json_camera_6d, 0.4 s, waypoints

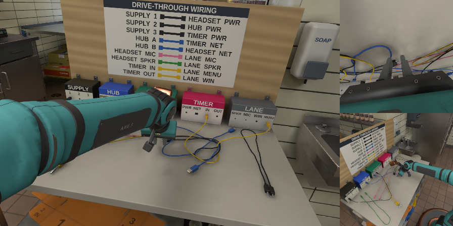R -36 102 784, -1 54 84, -99 -10 5, 23. Base. Camera 490, 6 -89 -46
{"arm": {"position": [-0.036, 0.102, 0.784], "rotation": [-0.108, 0.839, -0.533, -0.994, -0.097, 0.050], "gripper": 0.023}, "base": [0.000, 0.000, 0.000]}

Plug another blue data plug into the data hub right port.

{"arm": {"position": [0.049, 0.064, 0.811], "rotation": [-0.299, 0.816, -0.494, -0.948, -0.196, 0.250], "gripper": 0.023}, "base": [0.000, 0.000, 0.000]}
